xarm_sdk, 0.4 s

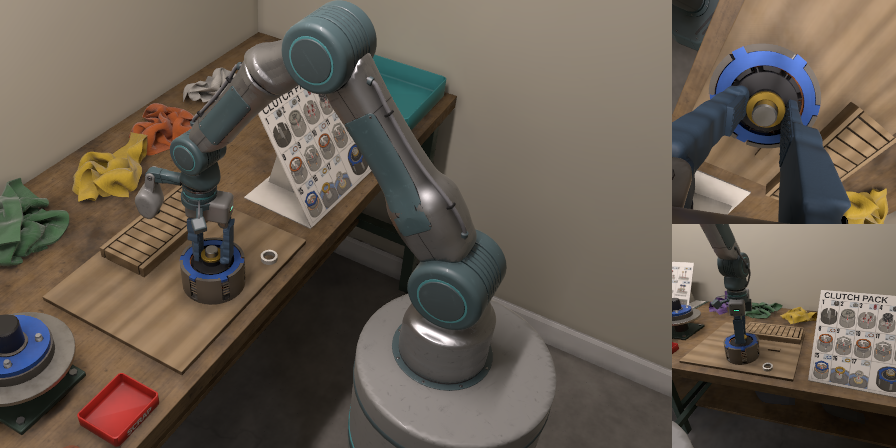R 526 148 91, 2 4 -100, 81 59 4, 40. Base. Camera -407 745 1108, 52 -55 -65, -69 -72 5
arm.set_servo_cartesian([526.1, 148.2, 91.4, 177.7, -1.0, 125.9])
arm.set_gripper_position(380)
base.move(0.0, 0.0, 0.0)

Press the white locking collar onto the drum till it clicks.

arm.set_servo_cartesian([526.4, 148.4, 91.3, 177.5, -1.0, 125.9])
arm.set_gripper_position(522)
